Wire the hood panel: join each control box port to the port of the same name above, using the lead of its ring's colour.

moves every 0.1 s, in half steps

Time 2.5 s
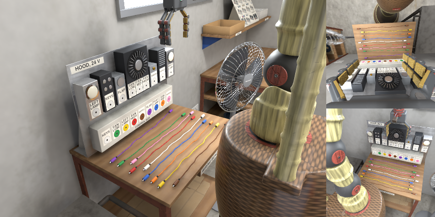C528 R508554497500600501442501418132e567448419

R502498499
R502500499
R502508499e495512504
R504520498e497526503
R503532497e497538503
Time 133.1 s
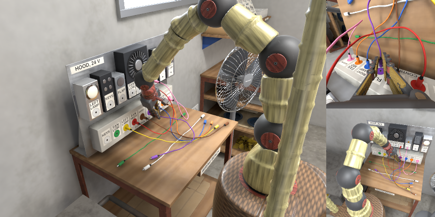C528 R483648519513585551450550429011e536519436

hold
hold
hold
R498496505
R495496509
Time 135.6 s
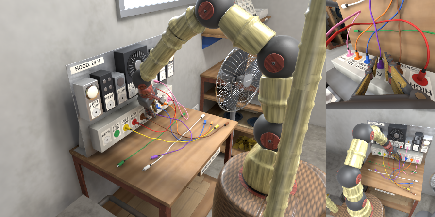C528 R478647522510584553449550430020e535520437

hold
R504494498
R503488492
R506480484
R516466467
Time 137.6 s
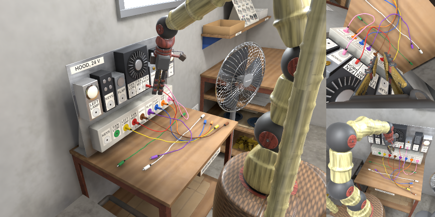C528 R486605495481596520512523403020e568498414

R501534414485466496500
R503534413486466493500
R503536413486464493500
R499534413486464493500
R500536412485464491500
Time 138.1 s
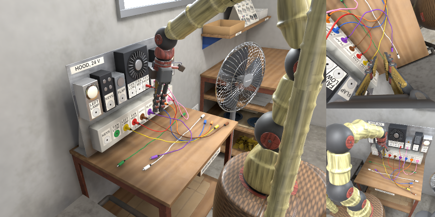C528 R486615472483599503542510410020e569498412

R499534415487466490500
R501532423490470491500
R501526434492474492500
R502518451494484496500
R503512468497492497500
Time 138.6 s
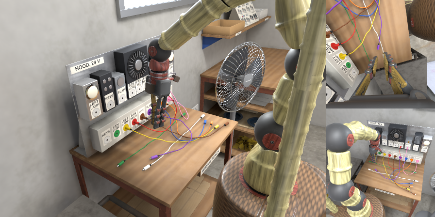C528 R485622455490599494561501421020e567498412

R504504485
hold
R503496501498500501500
hold
hold
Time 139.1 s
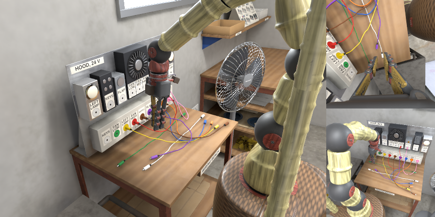C528 R485623454491599493562500421020e567499411

R498510501500504500500
R493528503500508500500
R486556508500516500500
R481574511500522500500
R478576510501520502500
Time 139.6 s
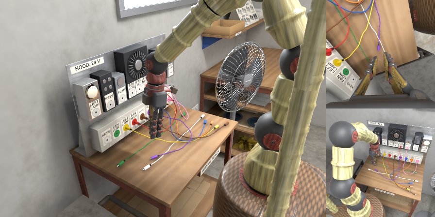C528 R482636456491599494552499414020e559501416

R482564508501516502500
R489544505501512502500
R495526502
R499510503
R501500502
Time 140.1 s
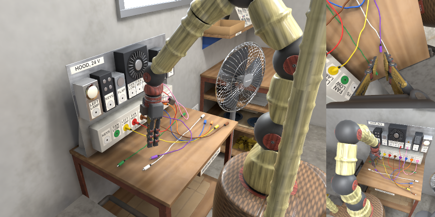C528 R479645457490599495546500411020e551505421

hold
hold
R508510503
R512524508
R518542512500502500500
R519550513
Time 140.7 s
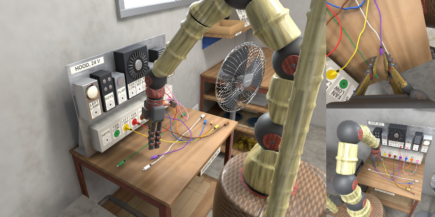C528 R480650458489599495546500411020e549506423

R518548512
R514536507
R511526504
R507522501
R505518502
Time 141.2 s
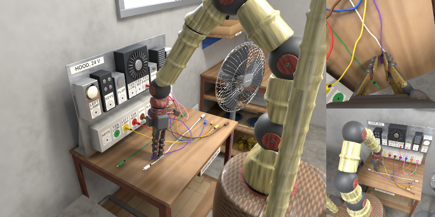C528 R483660460489599495545500411020e545510427

R503514501
R503512501
R504510500
hold
R504506500500500500480
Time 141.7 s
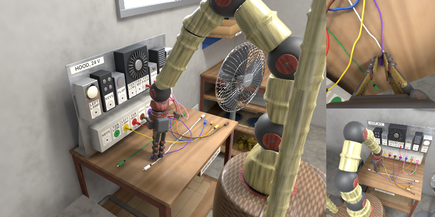C528 R483663460489599495545500411019e543511428

hold
hold
hold
hold
hold
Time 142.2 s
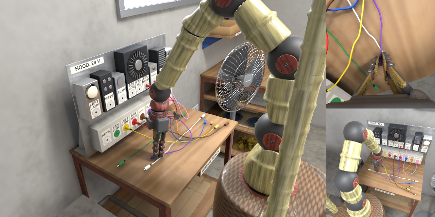C528 R483663460490599494545500411012e543511428

hold
hold
hold
hold
R503488501
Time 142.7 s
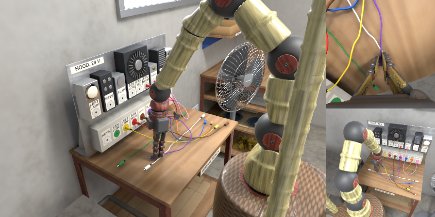C528 R483663460490599494545500411011e543511428

R501472502501500502500
R499466507501504502500
R495472513500508500500
R493494518500508500500
R492514521500508500500
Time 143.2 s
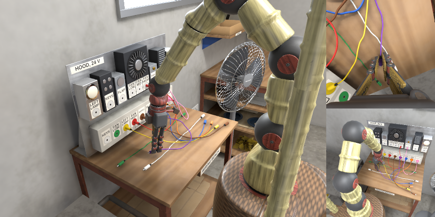C528 R482658462489599495542500409011e545510427

R496522515
R501520506500502500510
R504512500500500500506
hold
hold
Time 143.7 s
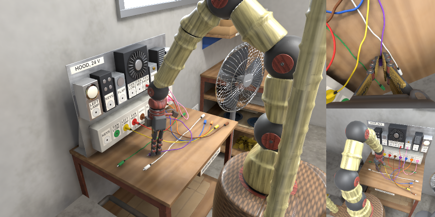C528 R481663464489599495539500408011e542512430

hold
hold
hold
R502502499
R502506499
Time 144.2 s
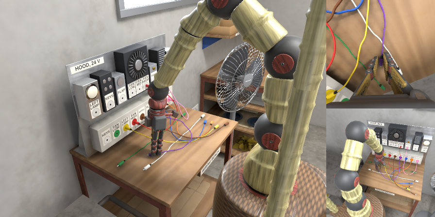C528 R481663464489599495539500408017e542512430

hold
R503500501
hold
R503500501500500500483
hold
